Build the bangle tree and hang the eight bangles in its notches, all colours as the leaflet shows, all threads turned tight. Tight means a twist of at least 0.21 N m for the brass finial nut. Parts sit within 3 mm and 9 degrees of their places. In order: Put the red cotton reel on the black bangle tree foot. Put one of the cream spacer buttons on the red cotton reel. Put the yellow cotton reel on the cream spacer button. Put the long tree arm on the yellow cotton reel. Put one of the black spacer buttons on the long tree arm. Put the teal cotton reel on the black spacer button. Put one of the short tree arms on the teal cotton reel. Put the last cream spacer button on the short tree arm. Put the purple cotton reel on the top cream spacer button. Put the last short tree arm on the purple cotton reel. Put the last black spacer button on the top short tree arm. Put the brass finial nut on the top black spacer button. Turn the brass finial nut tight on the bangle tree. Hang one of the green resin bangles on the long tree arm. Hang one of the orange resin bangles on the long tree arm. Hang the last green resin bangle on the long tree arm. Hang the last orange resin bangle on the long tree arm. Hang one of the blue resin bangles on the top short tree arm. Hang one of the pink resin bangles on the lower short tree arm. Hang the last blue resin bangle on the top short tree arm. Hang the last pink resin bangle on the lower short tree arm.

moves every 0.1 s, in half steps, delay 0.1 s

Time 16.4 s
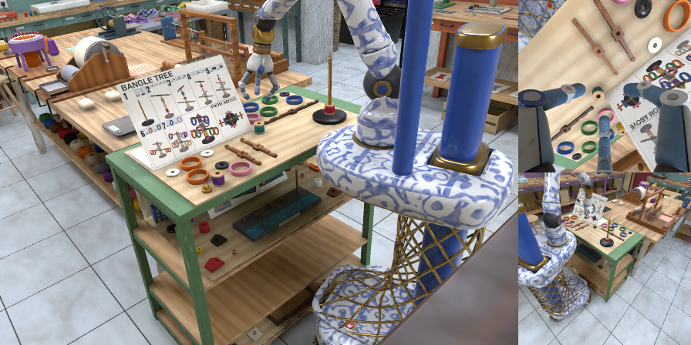C531 R486635596485599496414489550061t500461640i533519640m467519640e544530550

R413550450499524490500
R413552450501526491500
R413556450501526491500
R416558453500526493500
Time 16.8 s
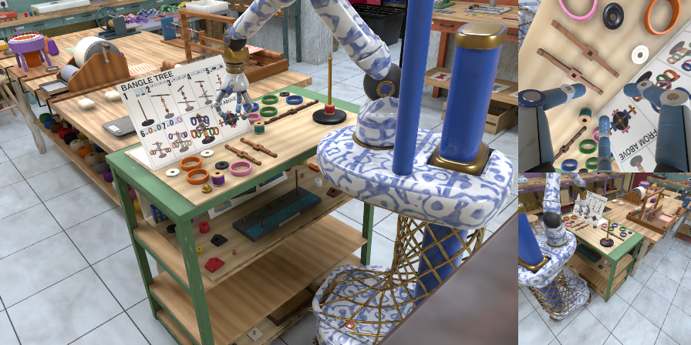C531 R467646585492600498425496565061t500462640i533519640m467519640e527540547

R417558455500526493500
R423560457502524494500
R446556470503518495500
R469546485501510498500
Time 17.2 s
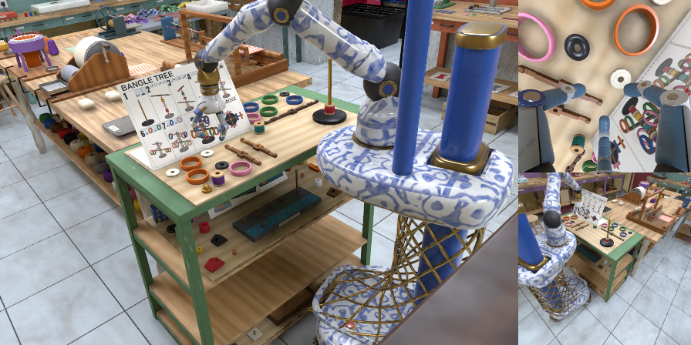C531 R449658575499600499438500579061t500462640i533519640m467519640e511555541

R486526496500504500500
R497508501
hold
hold
